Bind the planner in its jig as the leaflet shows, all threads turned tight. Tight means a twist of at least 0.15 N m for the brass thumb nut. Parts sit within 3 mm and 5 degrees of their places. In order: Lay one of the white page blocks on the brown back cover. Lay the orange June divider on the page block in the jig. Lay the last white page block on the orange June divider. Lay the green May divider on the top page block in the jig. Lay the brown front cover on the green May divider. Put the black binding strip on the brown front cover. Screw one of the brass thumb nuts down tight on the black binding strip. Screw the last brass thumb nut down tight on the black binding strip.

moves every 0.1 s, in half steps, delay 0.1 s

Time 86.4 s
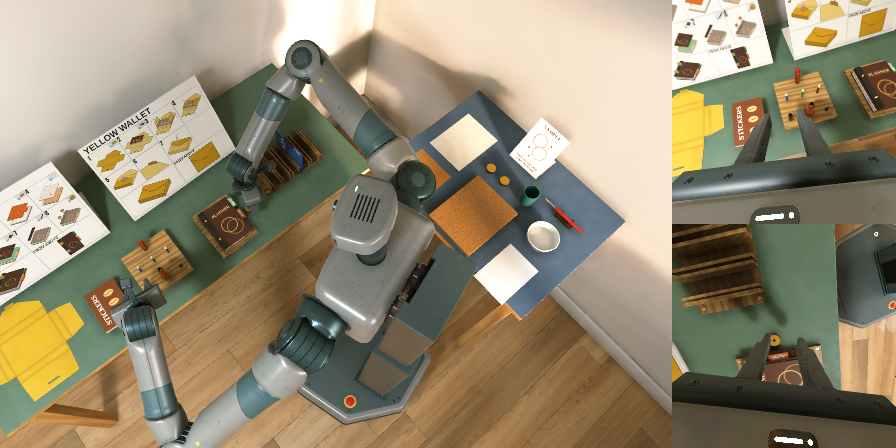C567 R445894433500600500536500407044e492781486 L372862355466577554585500553044e418855250

R472500516
R474498515
R483498510
hold
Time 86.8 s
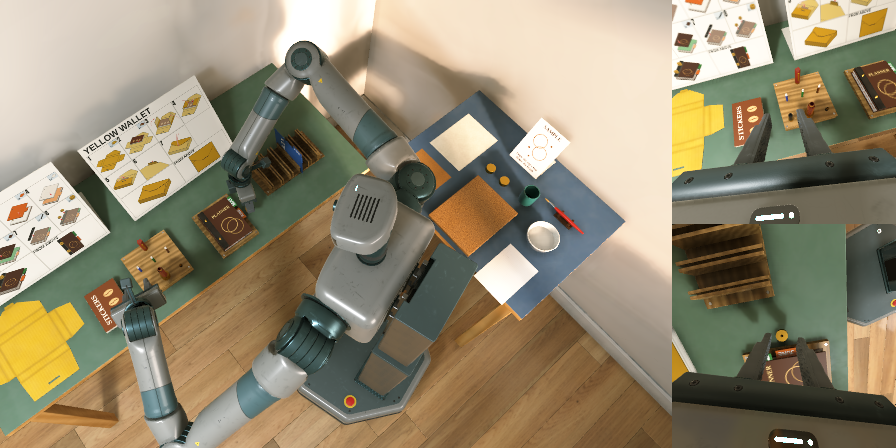C567 R440894435500600500536500407044e492782486 L372862355466577554585500553044e418855250

hold
hold
R503516500
R504532499
R504544499
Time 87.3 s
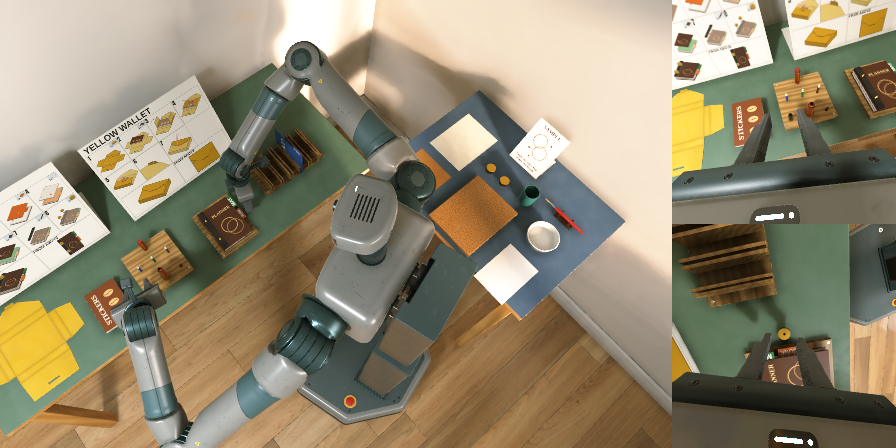C567 R440895435500600500536500407044e491783486 L372862355466577554585500553044e418855250

R503544500
R503542500
R503534500
R504522499
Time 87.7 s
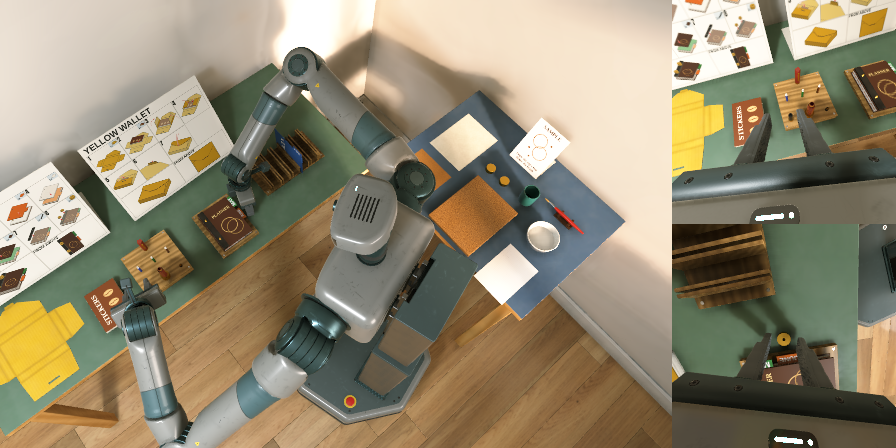C567 R440903435500600500536500407044e490788486 L372862355466577554585500553044e418855250

R503510500e494504495
hold
hold
hold
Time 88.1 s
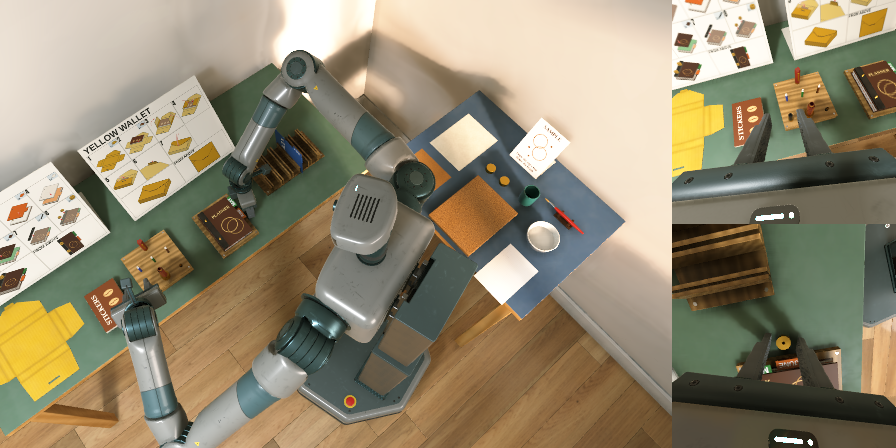C567 R440906435500600500536500407044e489790485 L372862355466577554585500553044e418855250

R503498500500500500460
R503498500500500500460
R503498500500500500460
R502498499500500500490
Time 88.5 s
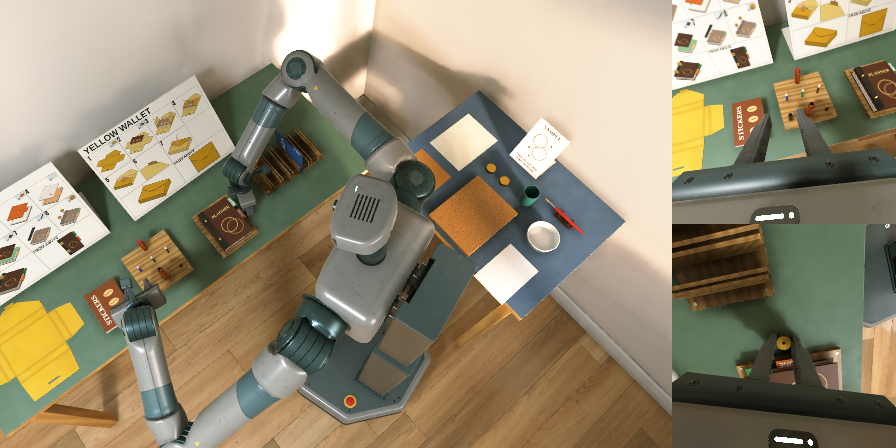C567 R440906435500600500536500407027e489790485 L372862355466577554585500553044e418855250

R502494499500500500490
R503474500500500500490
R500448500
R485422494
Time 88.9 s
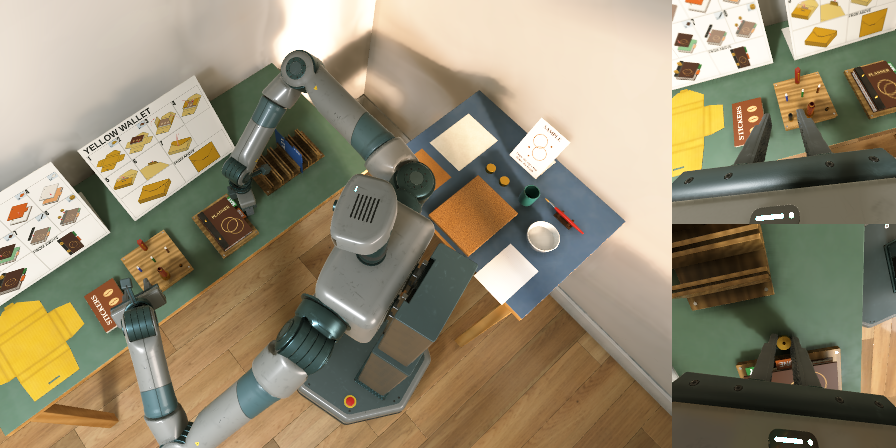C567 R440905435500600500536500407023e489789485 L372862355466577554585500553044e418855250

R468410484
R438424471
R414452459e448484447
R397478449
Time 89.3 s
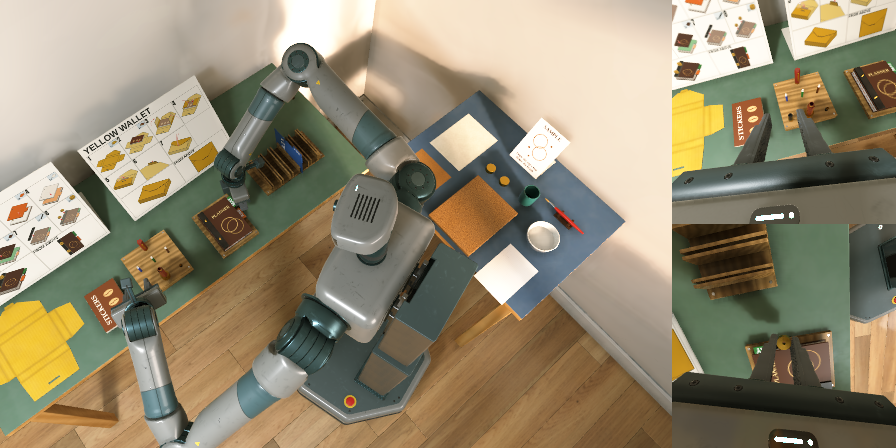C567 R436893434500600500536500407023e489781484 L372862355466577554585500553044e418855250

R391492447
R395500449
R403504453
R431518464
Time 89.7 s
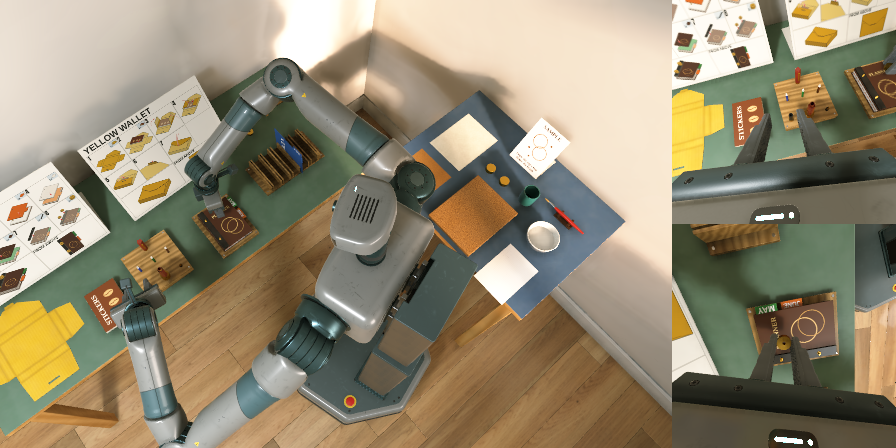C567 R416889425501600500536499407023e476784472 L372862354466577554585500553044e418855250

R457528480
R484526492
R497514500
hold
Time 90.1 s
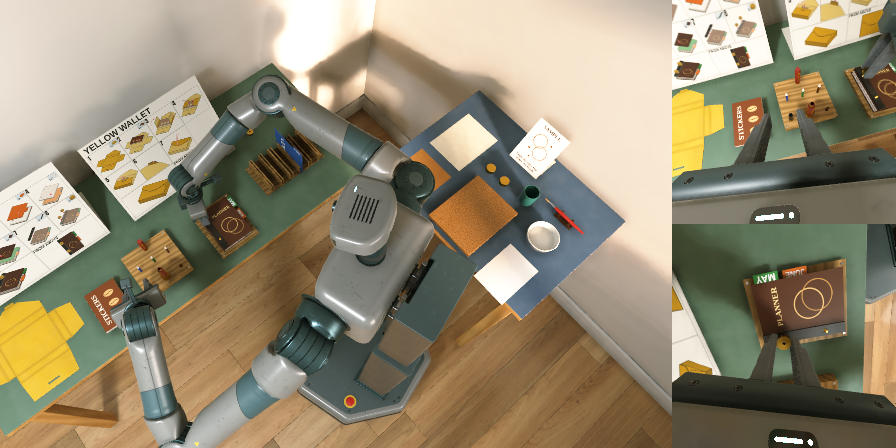C567 R407893420501600500536500407023e470789464 L372862355466577554585500553044e418855250

R503500500
hold
hold
hold
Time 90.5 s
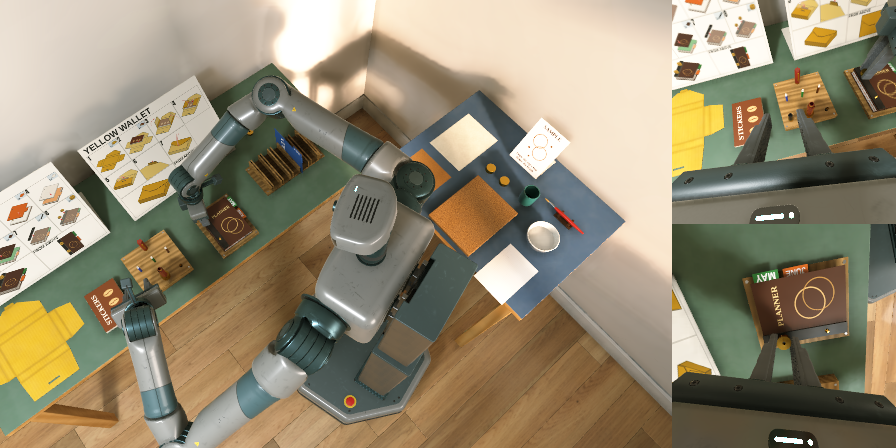C567 R407894420500600500536500407023e470790464 L372862355466577554585500553044e418855250

R503502500
R504504502
R502506503
R501504502
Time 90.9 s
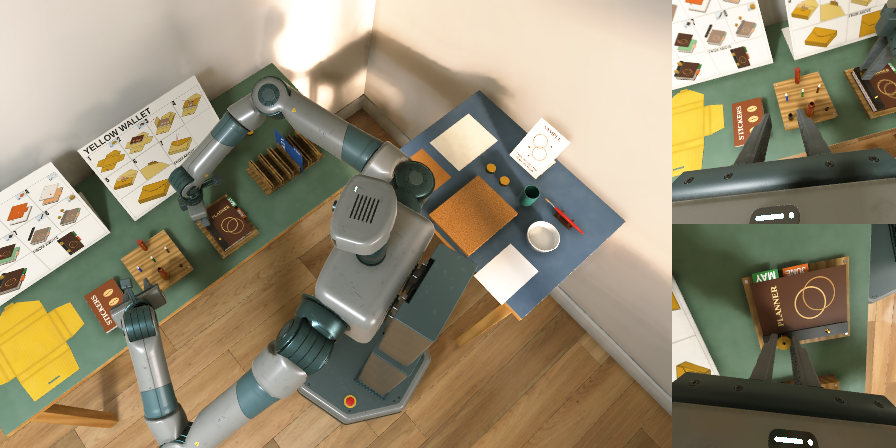C567 R407894420500600500536500407023e470790464 L372862355466577554585500553044e418855250

R503506500
R503506500
R503508500
hold
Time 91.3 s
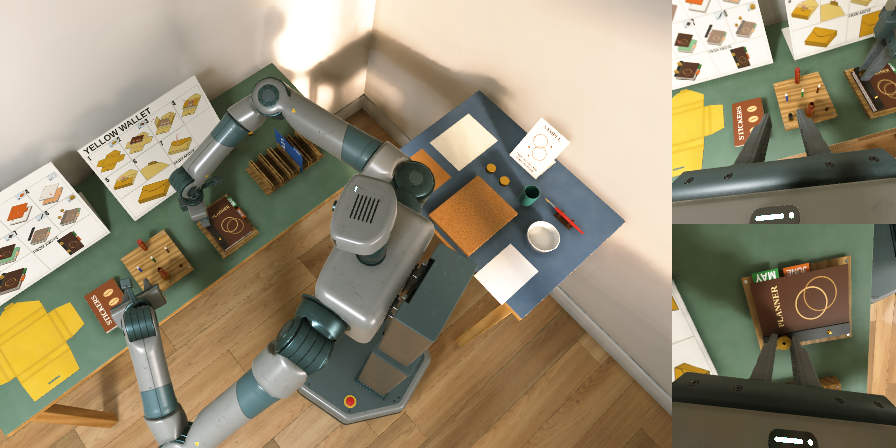C567 R407895420500600500536500407023e470791464 L372862355466577554585500553044e418855250

R502502499
hold
hold
R503500500501544502500e498490494
R503500500501590502500
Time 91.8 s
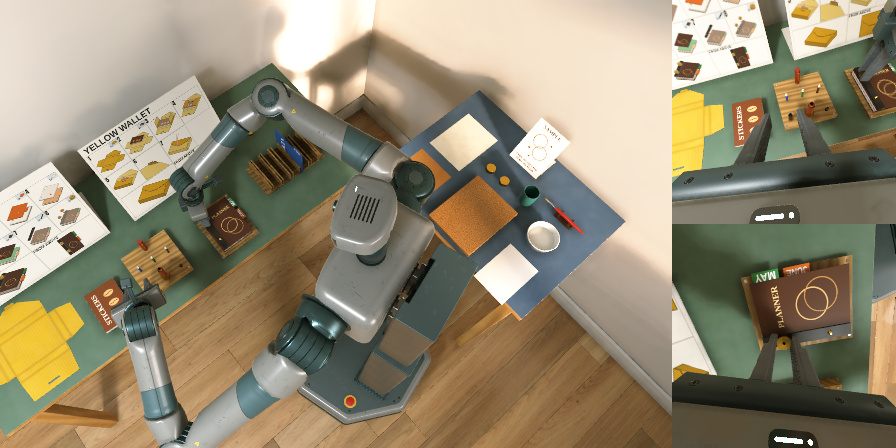C567 R406896420500600500535500406023e470792464 L372862355466577554585500553044e418855250

R503500500501624502500
R503500500500634500500e492488486
R503500500500636500500
R503500500498638501500
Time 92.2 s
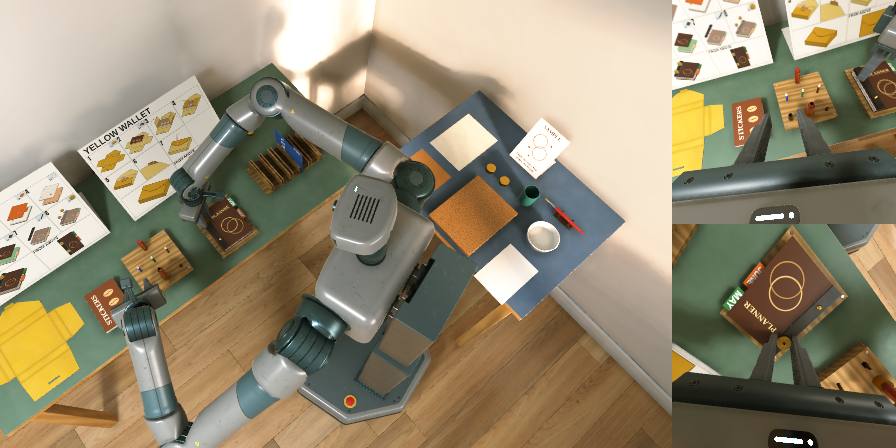C567 R406896420500600500467500406023e469789463 L372862355466577554585500553044e418855250

R503500500500638500500e492482483
R503500500500638500500
R503500500500636500500
R503500500500636500500e492478479
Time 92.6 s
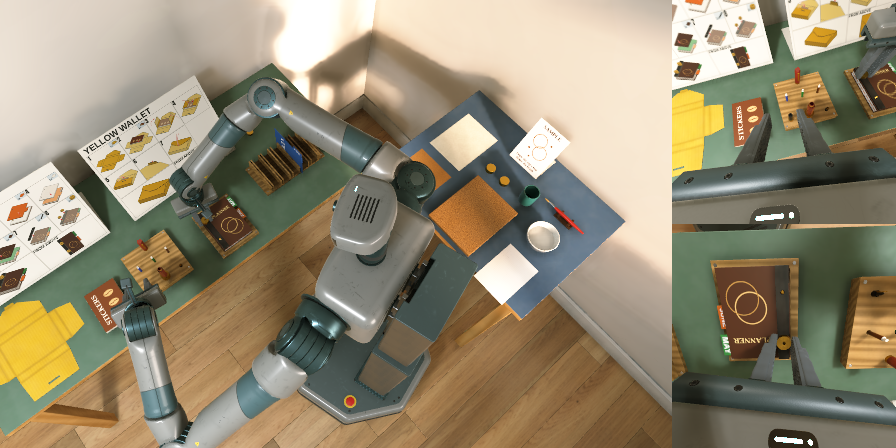C567 R406896420500600500409500459023e468785460 L372862355466577554585500553044e418855250

R503500500500636500500
R503500500500638500500
R503500500500638500500
R503500500500638500500e489474468
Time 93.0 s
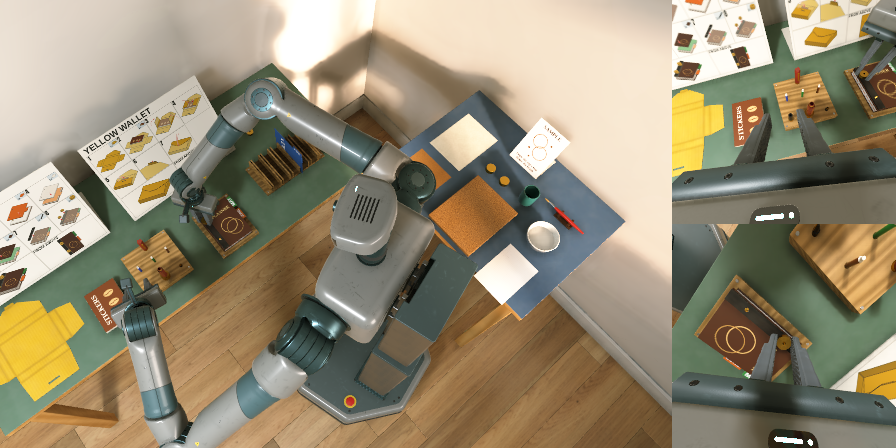C567 R406896420500600500407500538023e467781457 L372862355466577554585500553044e418855250

R503500500500636500500
R503500500500636500500
R503500500500636500500
R503500500500638500500
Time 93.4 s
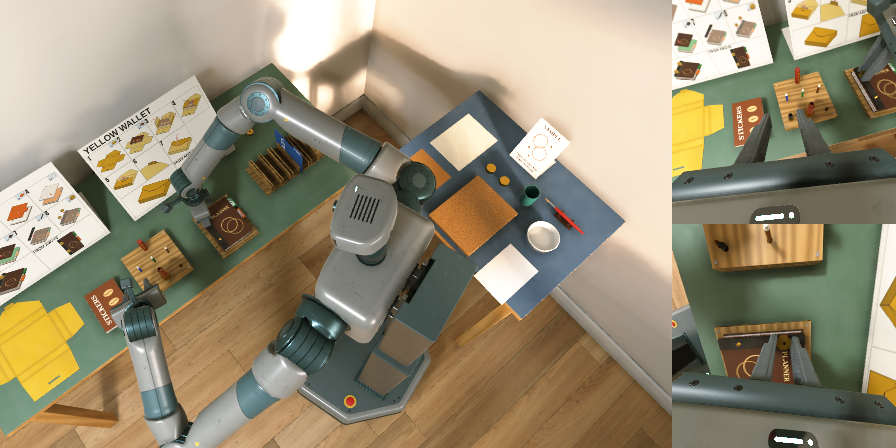C567 R406896420500600500463500593023e465775452 L372862355466577554585500553044e418855250

R503500500500638500500e486472451
R503500500500638500500
R503500500500636500500e486476448
R503500500502636499500e490490467
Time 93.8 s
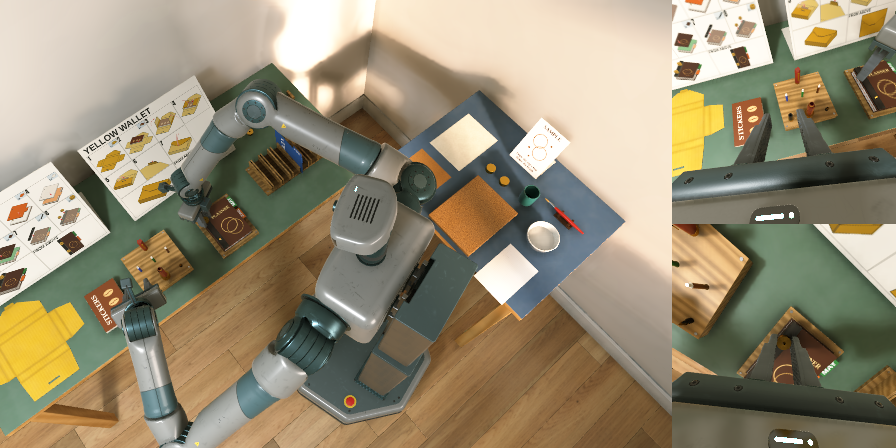C567 R406896420500600499542501591023e464770445 L372862355466577554585500553044e418855250

R503500500502636499500e494502485
R503500500502638499500e496508495
R503500500500638500500e497508500
R503500500500636500500e497508500
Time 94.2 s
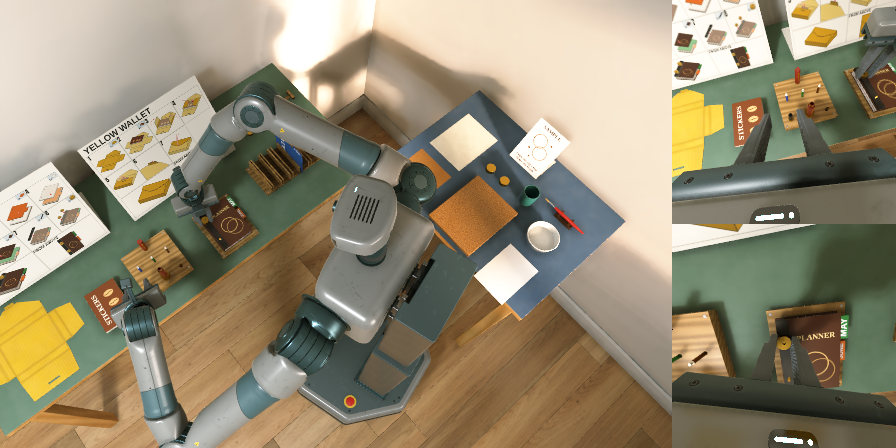C567 R406896420500600500595500532023e463768441 L372862355466577554585500553044e418855250

R503500500500636500500e497508500
R503500500500630500500e497508500
R503500500500592500500
R503500500500548500511
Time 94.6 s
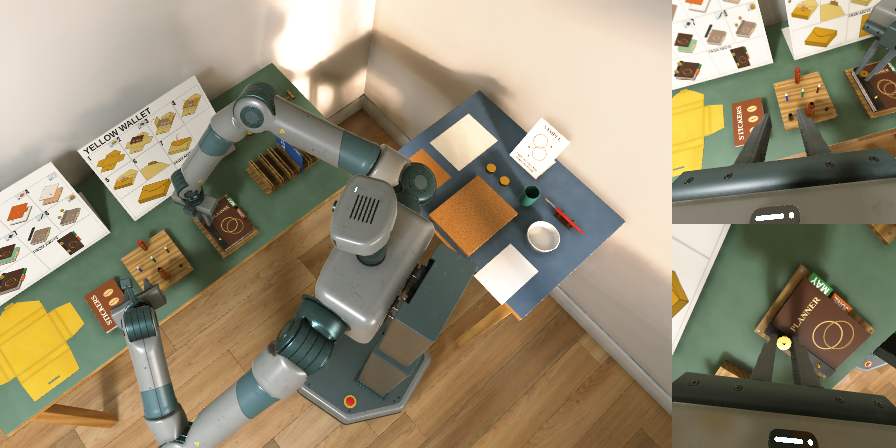C567 R406896420500600500590500456023e463768441 L372862355466577554585500553044e418855250

R503500500500516500500
hold
hold
R503498500500492500500e501514514
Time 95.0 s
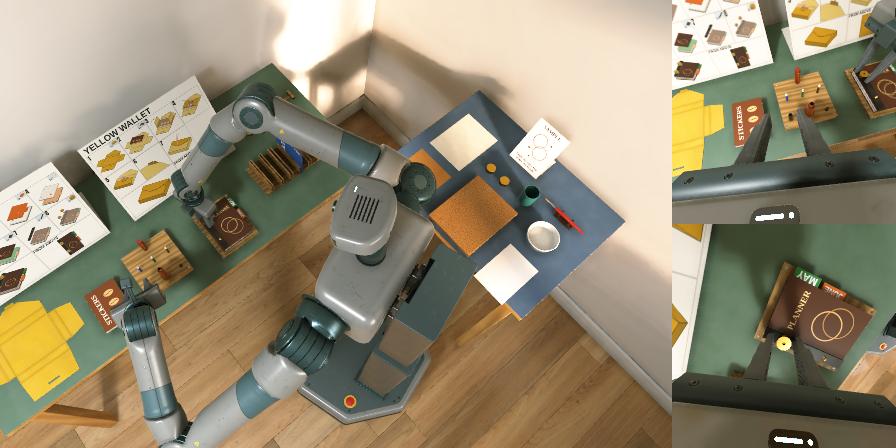C567 R406897420500600500583500444034e463768440 L372862355466577554585500553044e418855250

R503498498500454500500e509538553
R503498498500410500500e519572593
R503498500500378500500e528598611
R501498504500366500500e524600592
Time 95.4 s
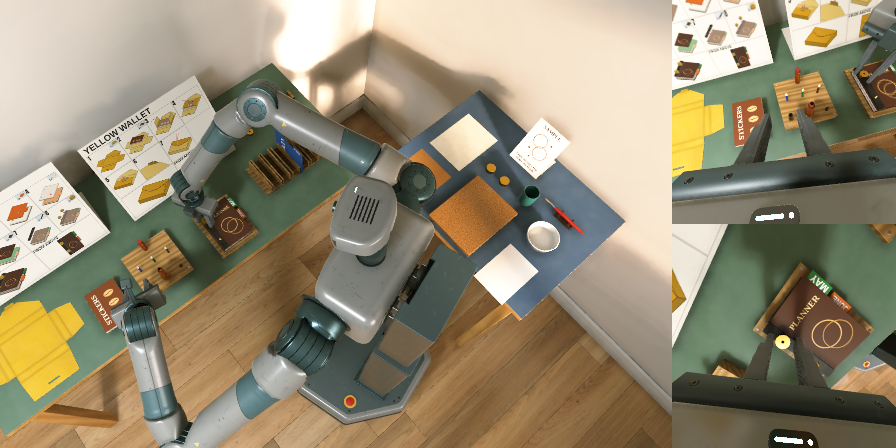C567 R407897419500600500596500473034e464772447 L372862354466577554585500553044e418855250

R499498506500362503500
R500496503500362503500
R503496500500362500500
R504498499500362500500
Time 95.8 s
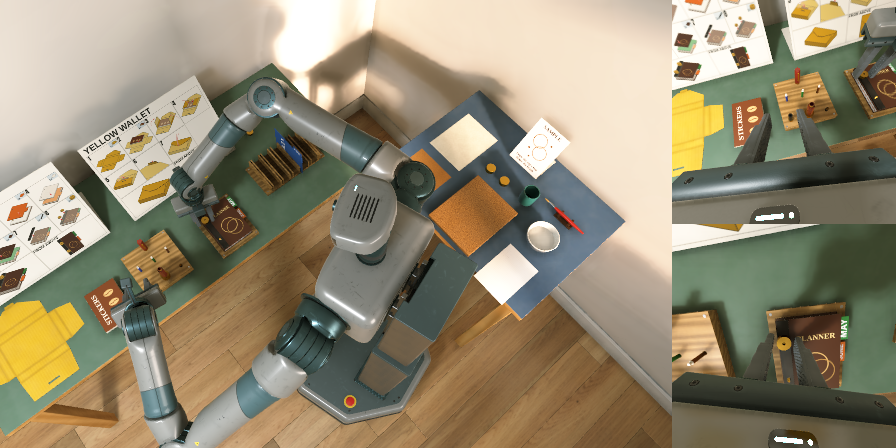C567 R406897420500600500591500542034e468785460 L372862355466577554585500553044e418855250

R501498502500362500500
R503500500500362500500
R502498499500360500500
R503498500500360500500e502520506
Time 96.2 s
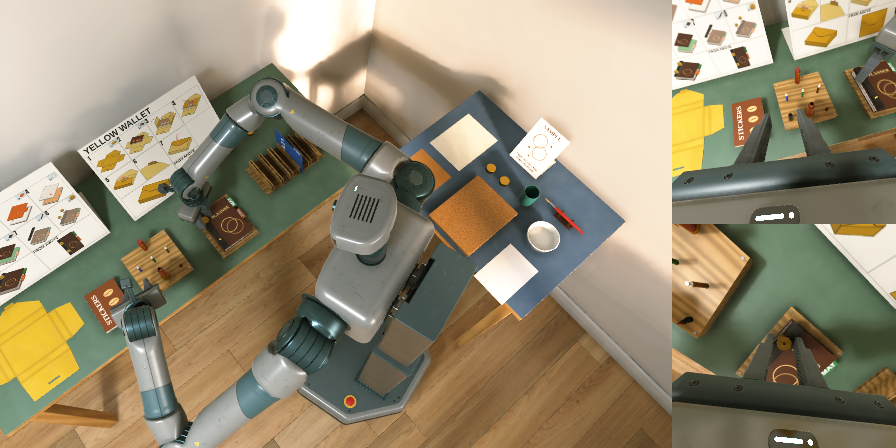C567 R406897420500600500522500598034e469789463 L372862355466577554585500553044e418855250

R503498500500362500500
R504498502500362500500
R503498500500362500500
R503498500498360501500
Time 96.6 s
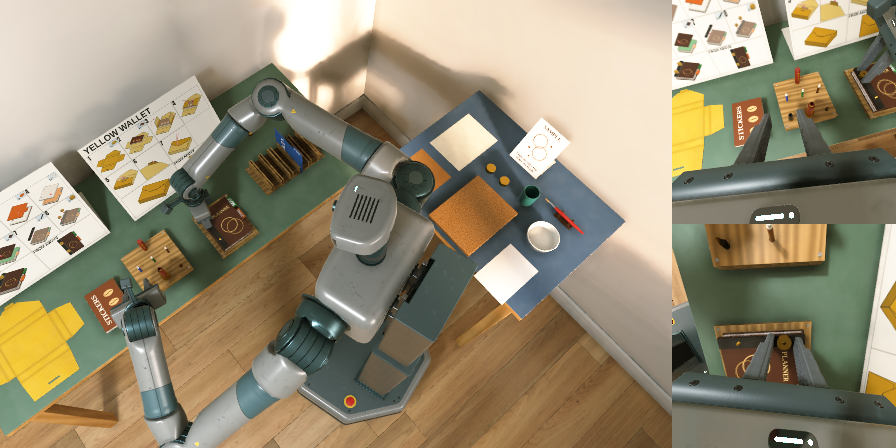C567 R407897420500600500443500582034e470792464 L372862355466577554585500553044e418855250

R503498500500362500500e502512503
R503498500500362500500
R502496499500362500500
R502496499500360500500
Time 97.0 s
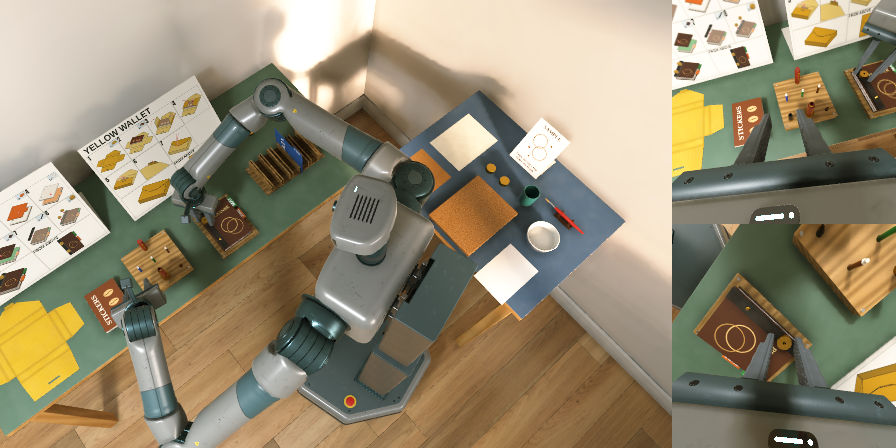C567 R407897420500600500401500515034e470794465 L372862355466577554585500553044e418855250

R503498500500360500500
R503498500500360500500e501510502
R503498500500362500500
R501498502500362500500
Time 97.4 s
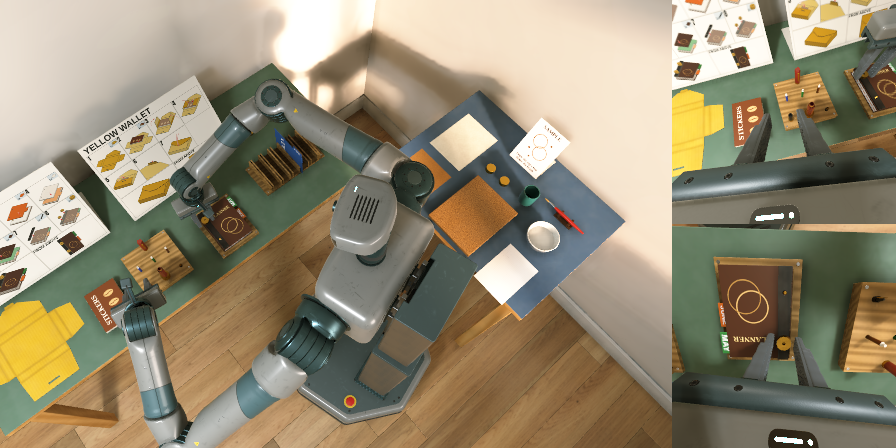C567 R407896420500600500422500437034e471797466 L372862355466577554585500553044e418855250

R503500500500362500500
R503498500500362500500
R503498500501360502500
R503498500501368502500
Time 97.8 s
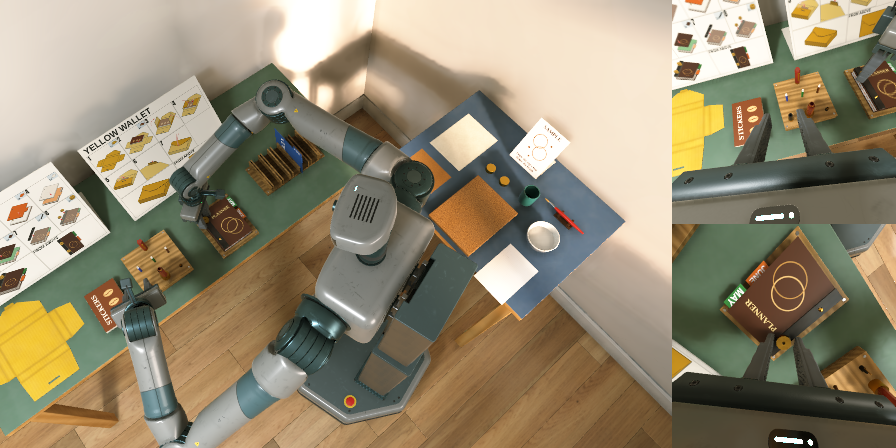C567 R406896420500600500482500402034e471799467 L372862355466577554585500553044e418855250

R503498500500406500500
R503498500500450500500
hold
R503498500
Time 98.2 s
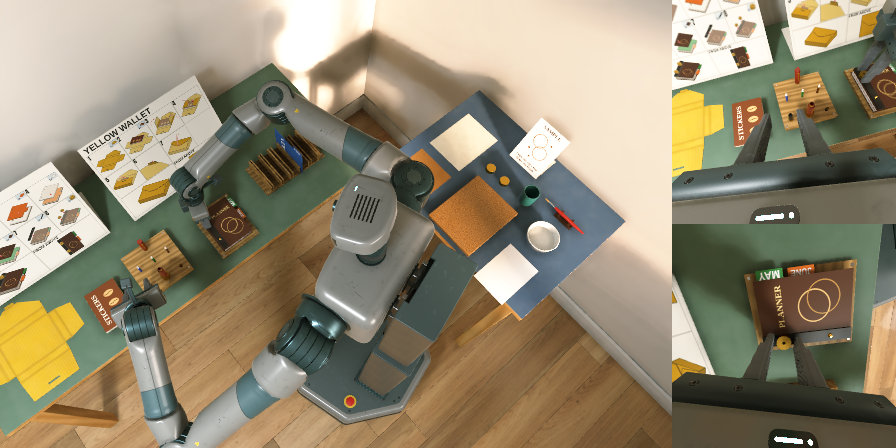C567 R406896420500600500541500409034e472800468 L372862355466577554585500553044e418855250

hold
hold
R503498500500502500466
hold
hold
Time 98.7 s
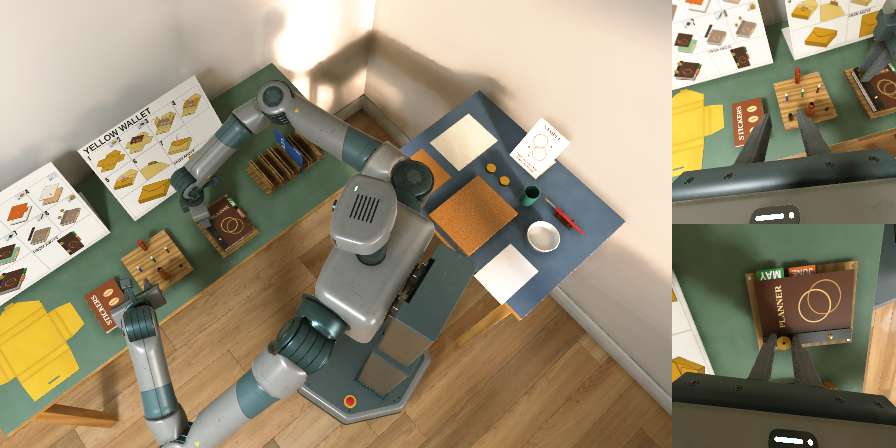C567 R406896420500600500543500410024e472800468 L372862355466577554585500553044e418855250

hold
R503498500500524500500e496496495
R503498500500568500500
R503498500500608500500
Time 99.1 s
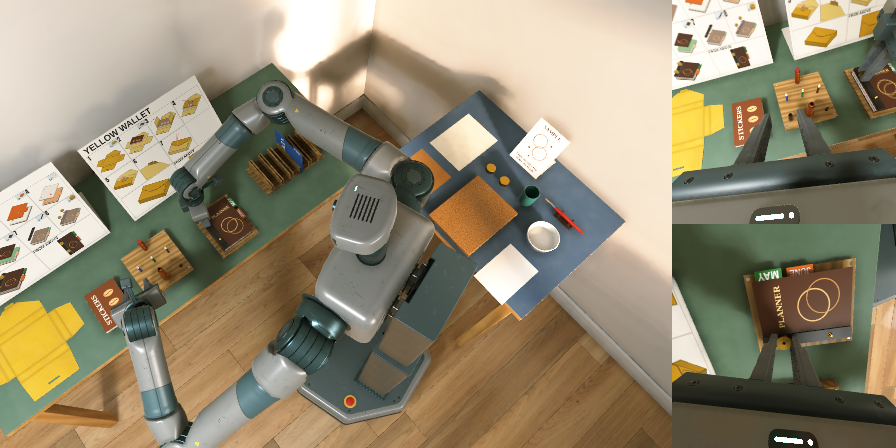C567 R406896420500600500536500407023e472800467 L372862355466577554585500553044e418855250

R503498500500630500500
R503498500500636500500e494492492 Le498502501
R503498500500638500500
R503498500500638500500
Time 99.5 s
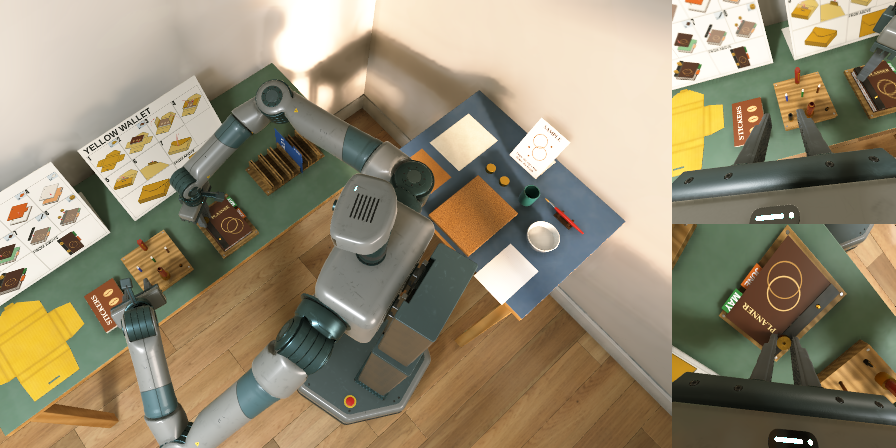C567 R406896420500600500463500407023e471798467 L372862355466577554585500553044e419855250

R503498500500638500500
R503498500500638500500
R503498500500638500500e493492490
R503498500500638500500
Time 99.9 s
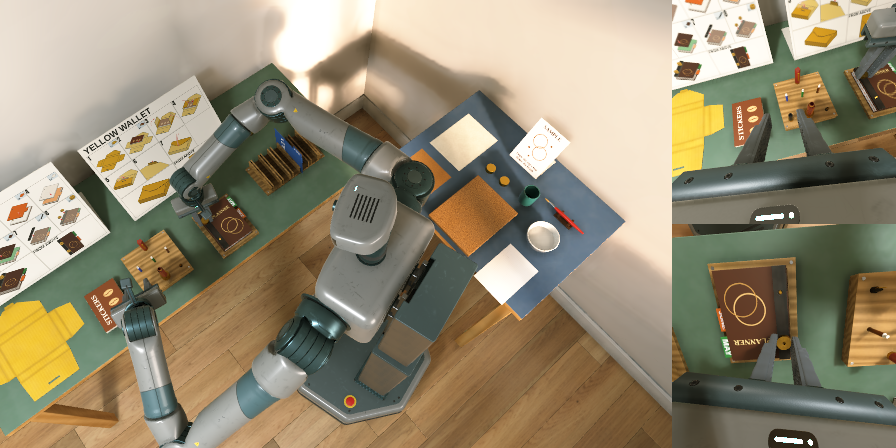C567 R406896420500600500407500463023e471797466 L372862355466577554585500553044e418855250

R503498500500638500500
R503498500500640500500e496486491
R503498500500640500500
R503498500500640500500
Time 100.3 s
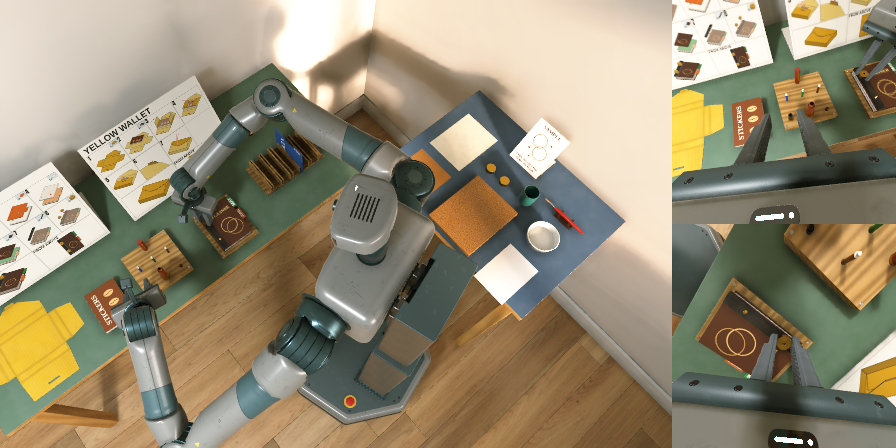C567 R406896420500600500406500533023e470795465 L372862355466577554585500553044e419854250

R503498500500638500500
R503498500500638500500
R503498500500638500500
R503498500500638500500
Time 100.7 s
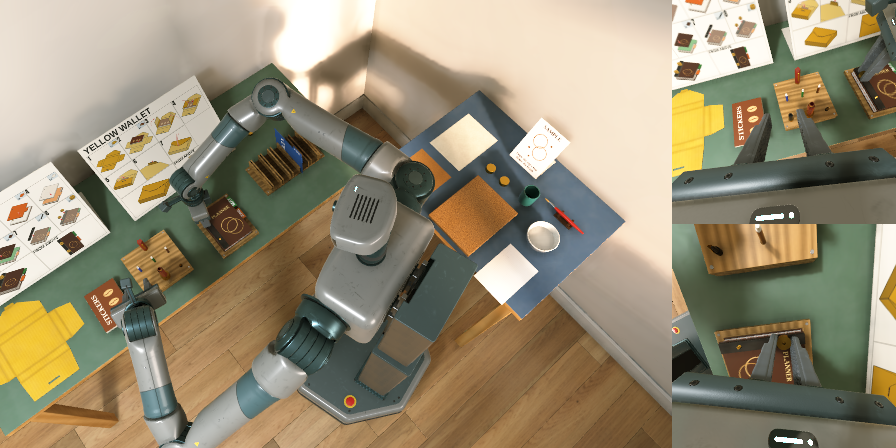C567 R406896420500600500469500595023e470792464 L372862355466577554585500553044e418855250

R503498500501638502500e491484484
R503498500501638502500
R503498500500640500500
R503498500500640500500e492480483
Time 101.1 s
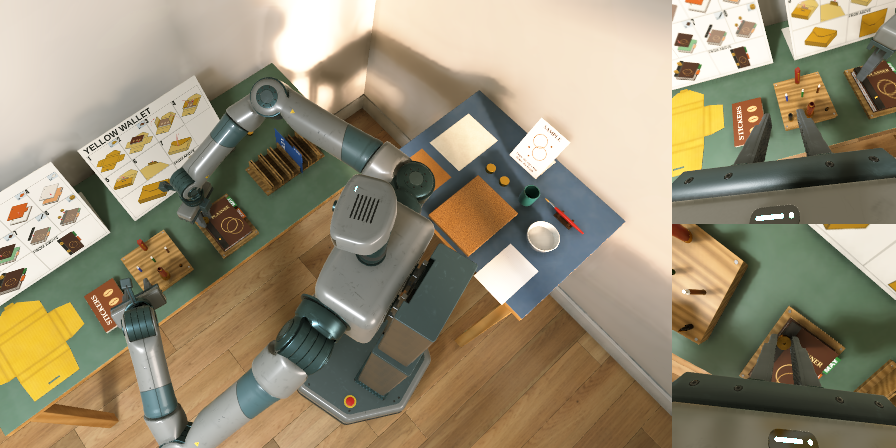C567 R406897420500600500548500588023e469789463 L372862355466577554585500553044e418855250

R503498500500638500500
R503498500500638500500
R503498500500638500500
R503498500500640500500
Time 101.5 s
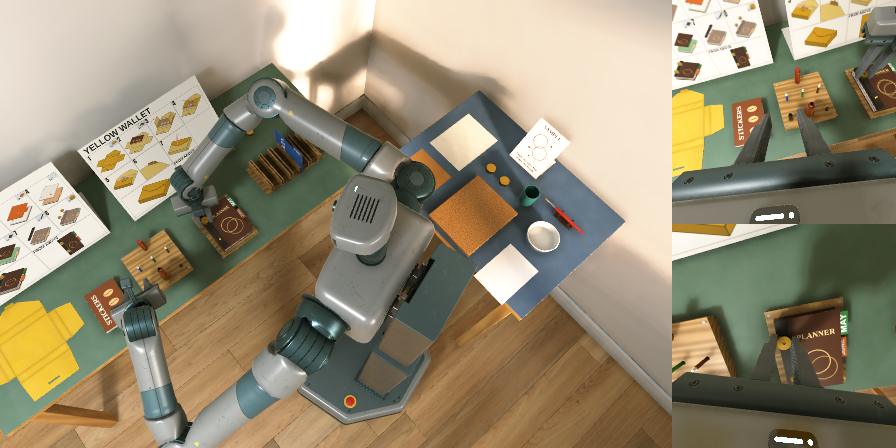C567 R406897420500600500597500525024e468785460 L372862355466577554585500553044e418855250

R503498500500638500500
R503498500500614500500
R503498500500570500500
R503498500500530500511
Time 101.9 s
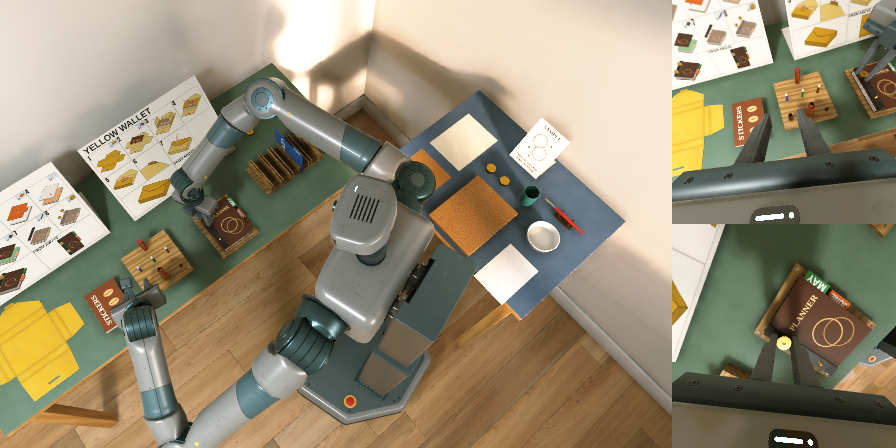C567 R406897420500600500588500452024e467781457 L372862355466577554585500553044e418855250

hold
R503498500500502500500
hold
R503498500500476500500
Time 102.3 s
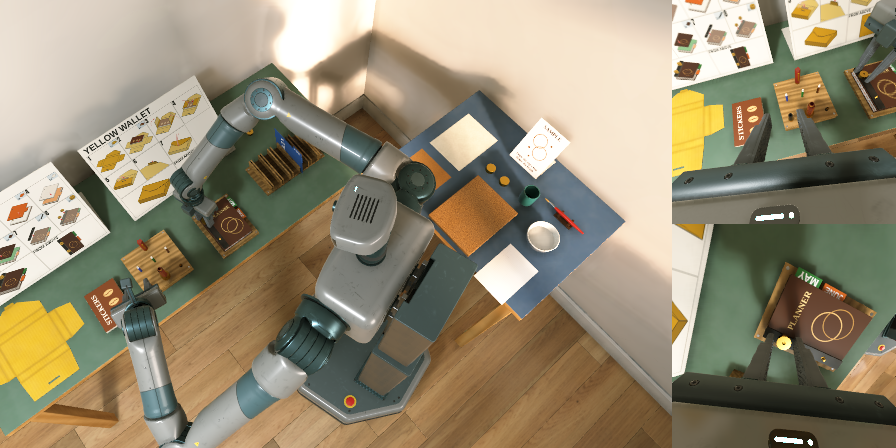C567 R406897420500600500584500446035e467781457 L372862355466577554585500553044e418855250

R503498500500432500500
R503498500500392500500e504520512
R503498500501370502500
R503496500501362502500
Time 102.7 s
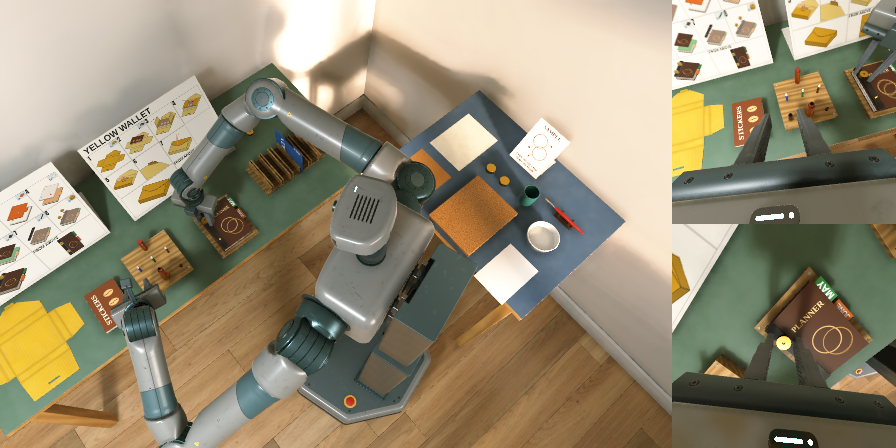C567 R407897420500600500597500474035e467782458 L372862355466577554585500553044e418855250

R503496500500360500500
R503496500500360500500
R503498500500362500500
R501498502500362500500
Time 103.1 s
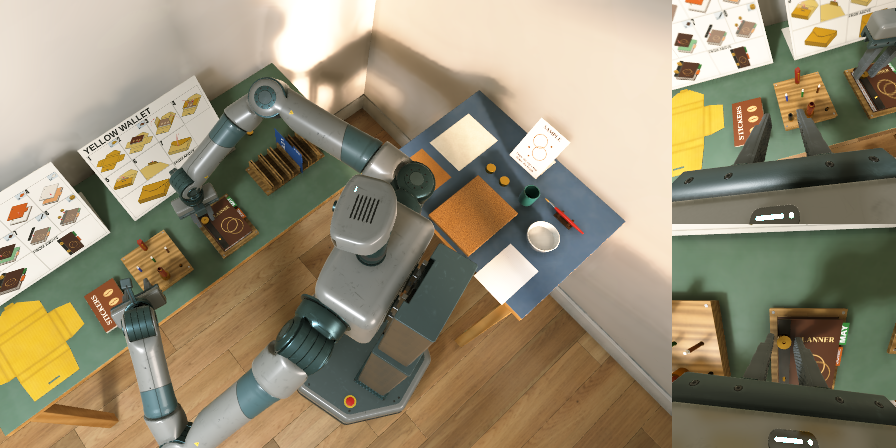C567 R407896420500600500579500561035e468786461 L372862355466577554585500553044e418855250

R503498500500362500500
R502498499500362500500e502520506
R503498500500362500500
R503498500500360500500
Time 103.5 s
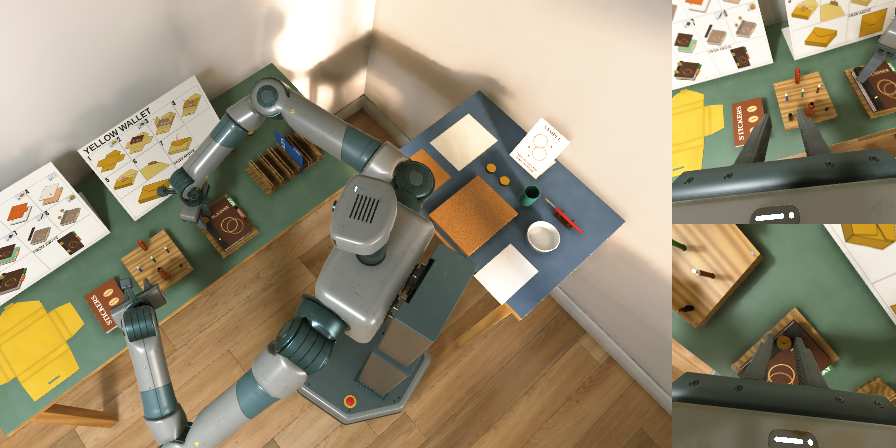C567 R406896420500600500520500598035e469790463 L372862355466577554585500553044e418855250

R503498500500360500500
R503498500500362500500
R503498500498362501500e501516504
R503498500500362500500
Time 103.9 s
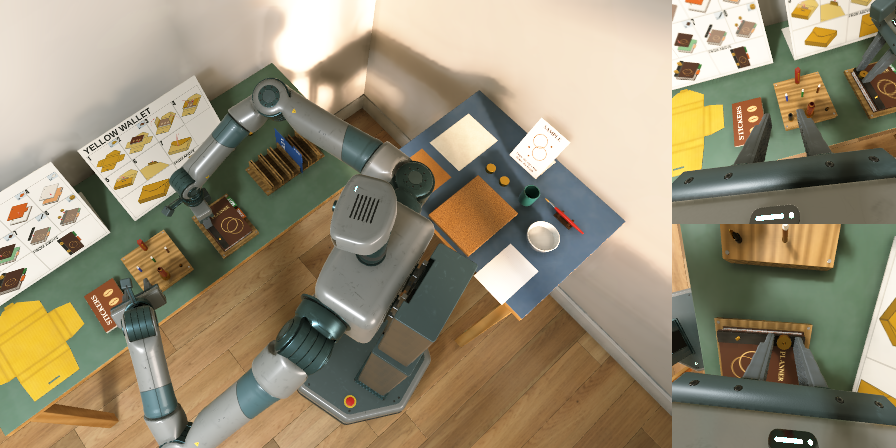C567 R406896420500600500434500575035e470793465 L372862355466577554585500553044e418855250

R503498500500360500500
R503498500500360500500
R503498500500362500500
R503498500500362500500
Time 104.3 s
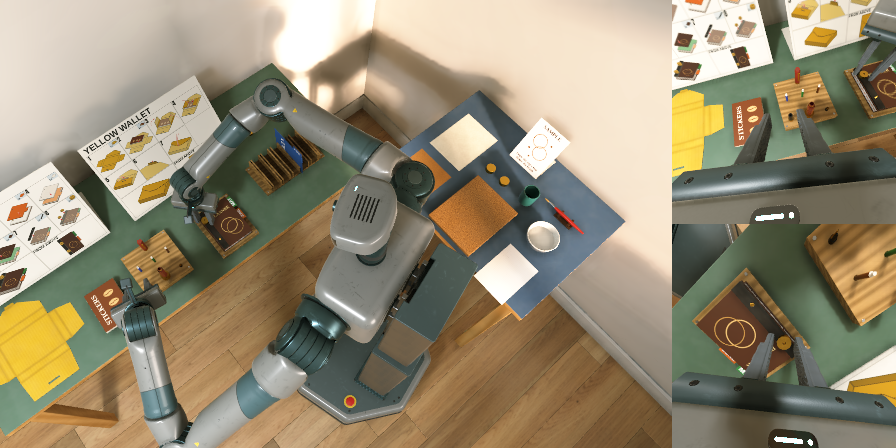C567 R406896420500600500400500503035e470795466 L372862355466577554585500553044e418855250

R503498500500362500500
R503498500500360500500e500510500
R503496500500362500500
R503496500500362500500
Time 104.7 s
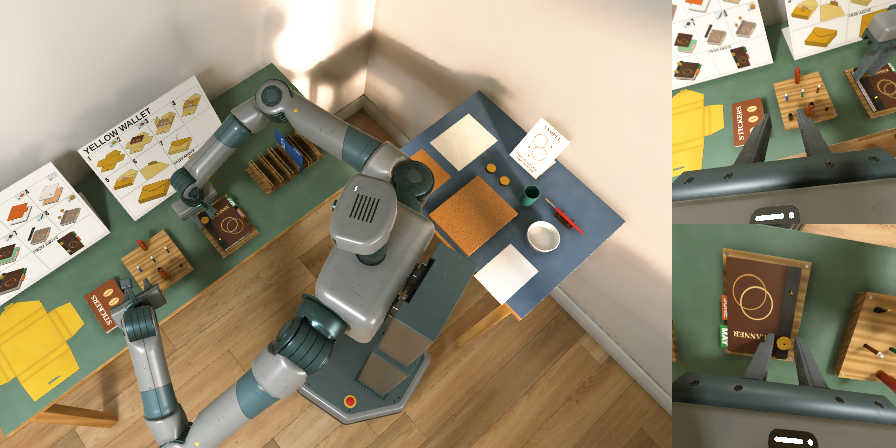C567 R407896420500600500423500436035e471797467 L372862355466577554585500553044e418855250

R503498500500362500500
R503498500500360500500
R501498502500360500500
R503498500500386500500e496506498
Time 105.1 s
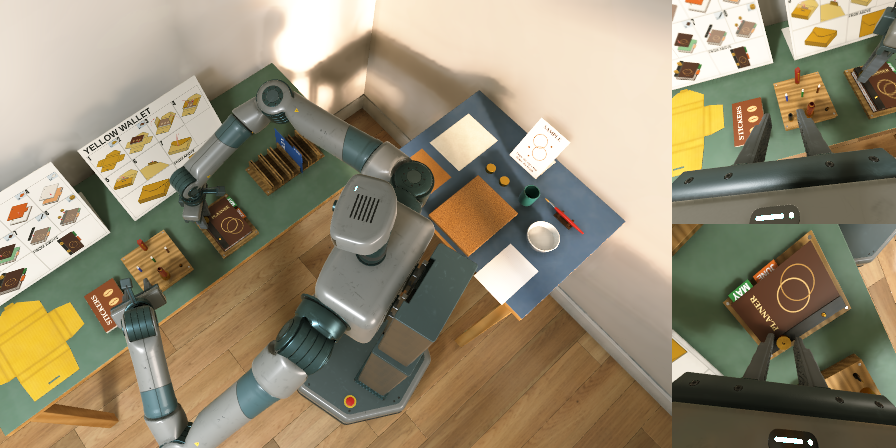C567 R407896420500600500494500400035e472799467 L372862355466577554585500553044e418855250

R503498500501430502500
R503498500501470502500
hold
hold
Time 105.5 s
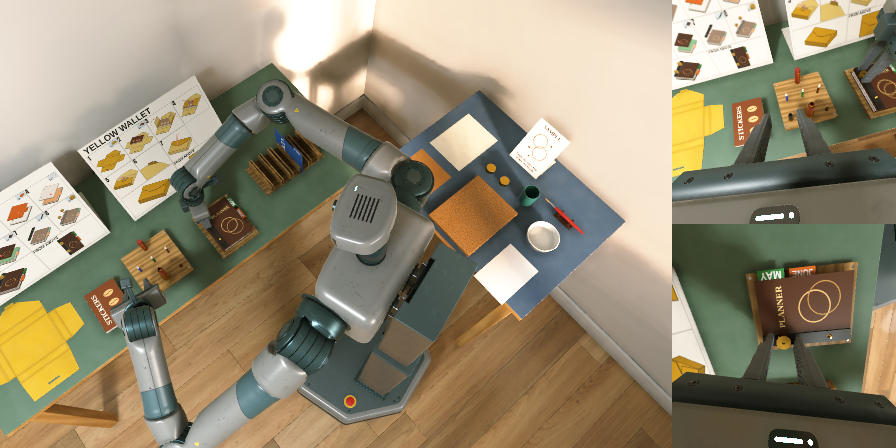C567 R407896420500600500544500410035e472799467 L372862355466577554585500553044e418855250

R503498500500500500500
R503498500500500500466
hold
hold
hold
